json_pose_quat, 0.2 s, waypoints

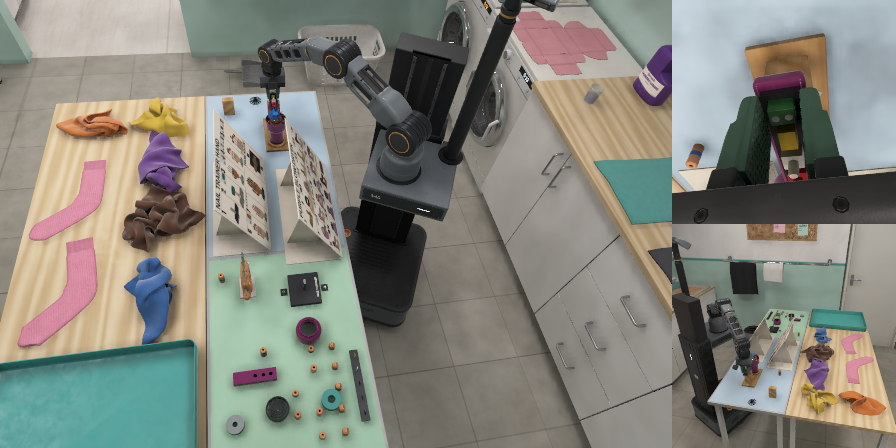R -164 -556 138, 0 -1 -100, -44 90 -1, 24. Base. Camera 1162 9 1347, -56 -10 -83, -28 96 7
{"arm": {"position": [-0.164, -0.556, 0.138], "rotation": [0.003, 0.225, -0.974, 0.004], "gripper": 0.024}, "base": [0.000, 0.000, 0.000]}

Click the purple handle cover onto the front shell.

{"arm": {"position": [-0.164, -0.556, 0.153], "rotation": [0.003, 0.227, -0.974, 0.003]}, "base": [0.000, 0.000, -0.001]}
